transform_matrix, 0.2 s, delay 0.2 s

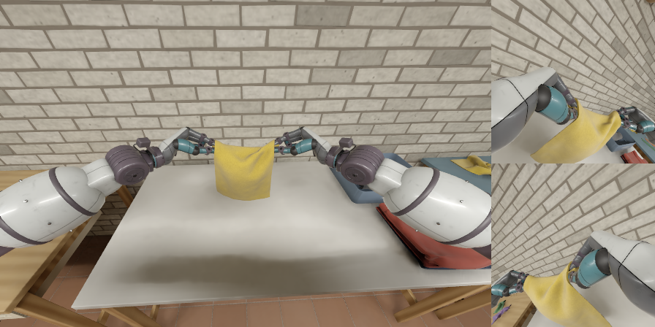R 687 -109 1177, 17 92 -36, 97 -9 23, 0, tips 19 48 152, 25 69 154, 9 55 84. L 686 112 1177, 16 -92 -36, -97 -9 -22, 0, tips 18 -47 153, 25 -66 155, 9 -55 84. Base. Head 0 38. Camera 175 0 1503, 79 0 -62, 0 -100 0
right matrix: -0.177 0.970 0.165 0.687 0.389 -0.085 0.917 -0.109 0.904 0.227 -0.362 1.177; gripper: 0.000; thumb: 0.019 0.048 0.152; index: 0.025 0.069 0.154; middle: 0.009 0.055 0.084
left matrix: -0.170 -0.972 0.163 0.686 -0.388 -0.086 -0.918 0.112 0.906 -0.220 -0.363 1.177; gripper: 0.000; thumb: 0.018 -0.047 0.153; index: 0.025 -0.066 0.155; middle: 0.009 -0.055 0.084
base: 0.000 0.000 0.000
head: -0.001 0.663

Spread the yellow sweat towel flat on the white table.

right matrix: -0.093 0.984 0.150 0.688 0.385 -0.104 0.917 -0.110 0.918 0.143 -0.369 1.177; thumb: 0.021 0.050 0.152; index: 0.025 0.068 0.154
left matrix: -0.098 -0.985 0.144 0.687 -0.383 -0.096 -0.919 0.112 0.918 -0.145 -0.368 1.176; thumb: 0.022 -0.052 0.152; index: 0.026 -0.062 0.154; middle: 0.009 -0.055 0.083
